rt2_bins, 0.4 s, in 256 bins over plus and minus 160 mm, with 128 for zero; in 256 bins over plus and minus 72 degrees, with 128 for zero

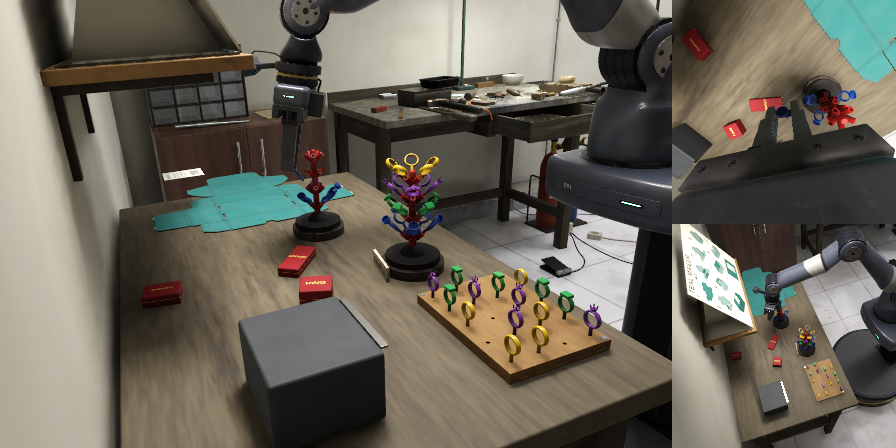R 627 -197 952, 18 -5 -98, -55 -84 -6, 21. Base. Camera 918 552 1151, -41 -84 -36, -89 46 -6

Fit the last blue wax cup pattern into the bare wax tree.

0 113 74 95 133 144 116 208 128 128 128
